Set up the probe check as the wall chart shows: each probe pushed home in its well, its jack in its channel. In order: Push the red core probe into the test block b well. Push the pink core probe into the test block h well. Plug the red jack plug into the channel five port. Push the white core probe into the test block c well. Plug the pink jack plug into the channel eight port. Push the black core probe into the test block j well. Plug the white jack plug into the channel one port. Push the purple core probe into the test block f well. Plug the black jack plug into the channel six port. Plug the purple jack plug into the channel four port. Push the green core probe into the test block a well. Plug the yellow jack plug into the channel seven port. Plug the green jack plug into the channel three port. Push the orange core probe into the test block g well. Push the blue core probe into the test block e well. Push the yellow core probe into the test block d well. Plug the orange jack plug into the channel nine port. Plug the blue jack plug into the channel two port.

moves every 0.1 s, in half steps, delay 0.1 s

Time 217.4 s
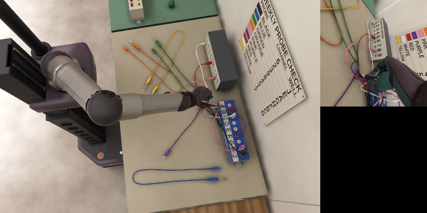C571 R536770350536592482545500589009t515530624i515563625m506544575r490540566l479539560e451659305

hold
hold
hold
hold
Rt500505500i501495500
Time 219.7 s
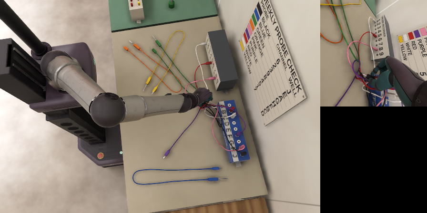C571 R537772349536592482545500589001t515535624i516558625m507544564r490541557l478541551e452662305

R494498502502500503500
R486498505505500506500
R476496511507500512500r500502499
R466496519510502520500
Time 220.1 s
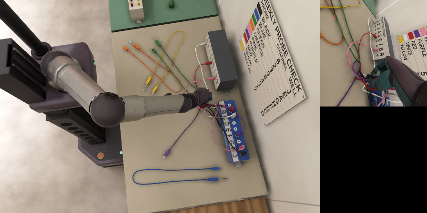C571 R536772350534593483545500589001t515535624i516558625m507545562r490542556l478541551e452662305

R455492530514506527500e510462535
R445488543517514532500
R437480556521524537500
R433476570524534537500
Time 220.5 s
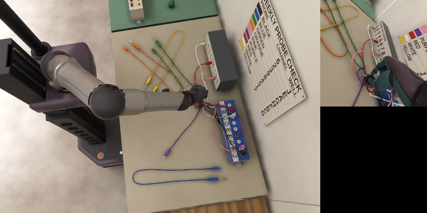C571 R528771355518598490549500587001t515535624i516558625m507545562r490543556l478541551e453656309

R436474580524544534500
R441476587525550532500t501512496i501487496m500500501r500500501l500500501
R455478596524560524500t501506498i501493498m500499503r500499502l500500502
R466480603521568517500m500499504r500498503l501499503
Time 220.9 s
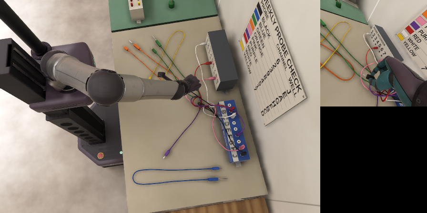C571 R517768369498600503570500572001t515535624i516558626m507545563r490543556l478542551e453648317

R476484610517574512500
R480484612515578509500m500500503r500499503l501499502e523508530
R483486612515580506500t502509498i501492497e532524528
R485486605515582506500t502510498i501490497r500500501e540534532
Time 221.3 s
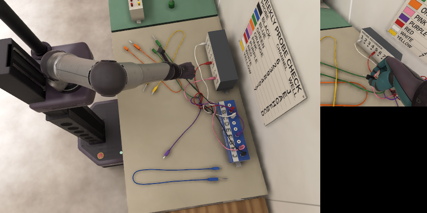C571 R513765388494599515593500536002t514534624i517558626m507544567r490541560l479540554e455646323

R493488589514582505500t502511497i501489496
R504492568511582504500t502512496i501488496m500500499r500500499
R519498541506582505500
R531502517505580506500e535526559
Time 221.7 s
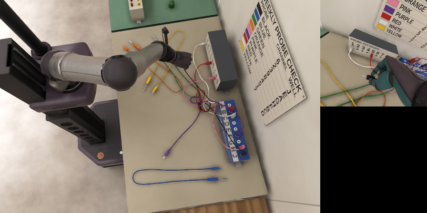C571 R514763403502597525599503483000t514538623i516555625m507544567r490541560l479540554e464652332

R538504501505580509500e532528551
R543506490505582509500t501507498i501493497m500500499r500501499l500501499e530532545
R543504487506580508500t500498502i500501502m499499508r500499506l500499505
R530504490505556506500t500499502
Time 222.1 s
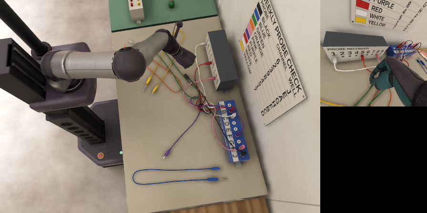C571 R521764402509596525580509440000t515540623i517552624m506544568r490541560l479540555e469657340

R514502495502530503500t500501501i500499501
R503500498t500504501m500501502r500500502
Rt501506498i501493498m500501499
Rt502514495i503485495m501500497r500500497l500500498
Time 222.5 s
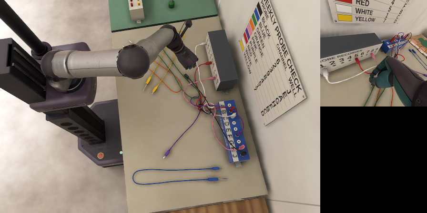C571 R523765402510596525571510430000t514540625i516553626m506543575r490540566l479539559e470658342

Rr500500498l501500498
R498500497500494500500t502508496i501490496r500500498
R496500495498488501500t501497499i498503500m500500501r500500501l501500500
R497502492496472501500t500487500i497517502m499500502r500500502l500500502
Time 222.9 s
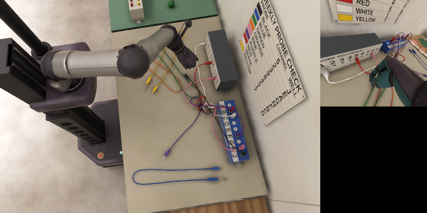C571 R523765402510596525572510432000t515540624i519549625m507543572r490540564l479539558e470658342

R496502488494456499500t500486500i498516501
R496506485492440499500t500489500i498517500
R495506481492428499500i498509498m500500501
R494508482490422497500e479490453
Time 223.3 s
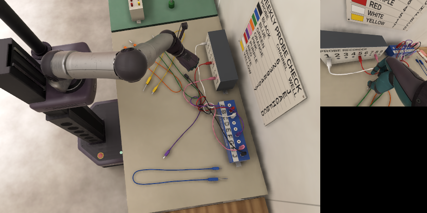C571 R523766400503597523587508452013t515526624i516564626m506543574r490540566l479539559e468657338

R492508481489418496500i499502500e479492453
R492508481491418495500e481492459
R492508481489418493500t500501500e481488469
R492508481491420492500e484484479
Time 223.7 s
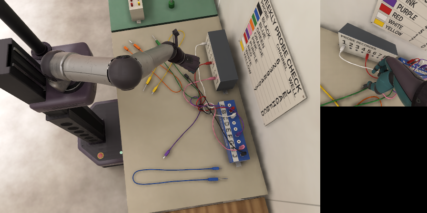C571 R522767397496599517600505497015t515525624i515568626m506543574r490540566l479539559e465655331

R491508482491420492500e485480494
R492512483494426492500
R492520486497436492500
R493528491498454494500
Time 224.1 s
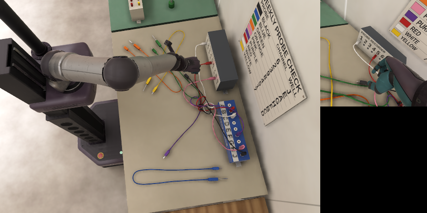C571 R520769394494599509591501541014t515526624i515568626m506543574r490540566l479539559e462652329

R494536495499470496500
R494536499
R496530501500494500500
R497516500
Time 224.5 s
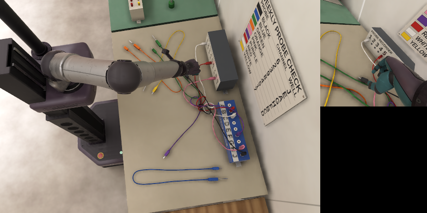C571 R520775393495600508583500556014t515526624i515568626m506543574r490540566l479539559e464656328

hold
R497502500
hold
hold
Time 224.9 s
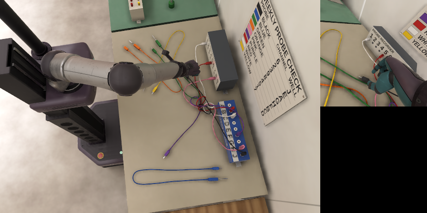C571 R520777393495600507583500556014t515526624i515568626m506543574r490540566l479539559e465658328

hold
R497506500i500499500
R497514500503500500500t501505499i501494498m500500499l500500499
R496528501504500502500t500503501i500498500m500501500l500500501
R496536501504500502500t500504499i500495499m500500499l500500499
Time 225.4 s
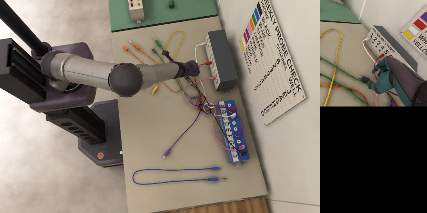C571 R520778393495600508583500556012t515527624i515566625m506543574r490540566l479539559e465659327

R496542501504500502500t501510497i501490497m500500497r500500497l500500498
R497538502t500503499i500498499m500500501r499500500l501500500
R497530502t500497501i499505501r500500501l500500501
R497520502m500500502
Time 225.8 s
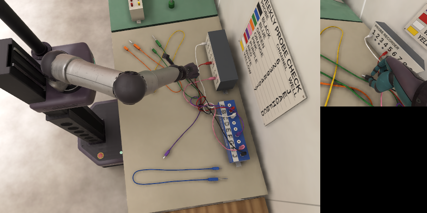C571 R519785393493599510583500556002t516535622i516560623m506543573r490540565l479539559e467668323

hold
hold
hold
hold
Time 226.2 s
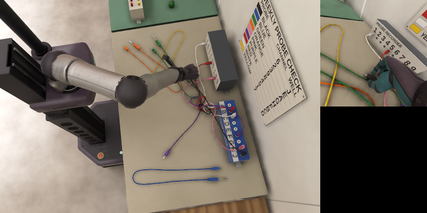C571 R519787394493599510583500556010t515529624i515565625m506543574r490540566l478539560e467670322

hold
hold
R498500497
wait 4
Rt500504500i500497500
hold
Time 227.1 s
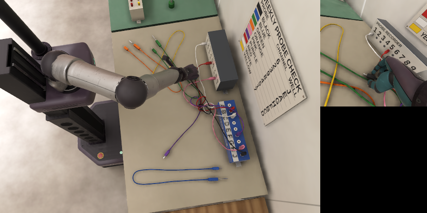C571 R519787393493599510583500556010t515529624i515565625m506543574r490540566l478539560e467670322

Ri500497500
Rt499503500i500497500
Rt499503500i500497500
Ri501497500
Rt500503500i500496500
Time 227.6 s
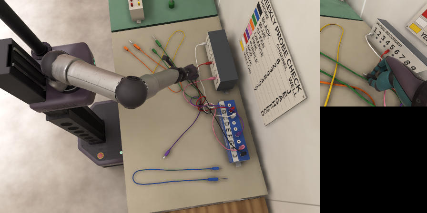C571 R519787393493599510583500556003t515534624i515561625m506543574r490540566l478539560e467670322

Rt501503499i501497499
Rt501510497i501490497m500500498r500500498l501500498
Rt502517494i503484494m500500497r500500497
Rt502517493i503483493m500500497l501500497
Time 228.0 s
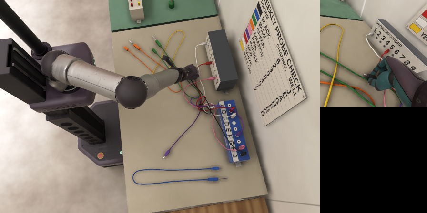C571 R519787393493599510583500556001t515536624i516559625m506543573r490540565l479539559e467670322

Rt502518493i503482493m500500497r500500497
Rt502517494m500500497r500500497l501500497
Rm500500497r500500497
Rm500500497r500500497l500500498
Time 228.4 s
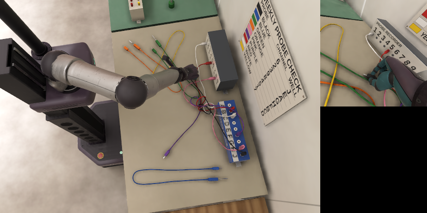C571 R519787393493599510583500556000t515536624i516559625m506544569r490540561l479539555e467670322

Rm500500497r500500497l500500498
hold
Rm500500497r500501498l500501498
hold
hold
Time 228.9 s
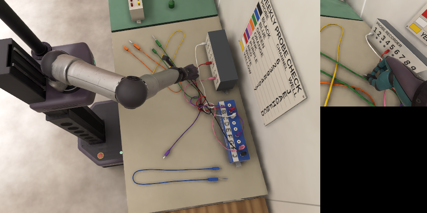C571 R519787393493599510583500556000t515536624i516559625m506544565r491541558l479540552e467670322

R498490504504502502500m500501498r499501499l500501499
R498482507506504505500
R498468514512508509500
R499460518516510511500r500501499l500501499
R501456527520514512500
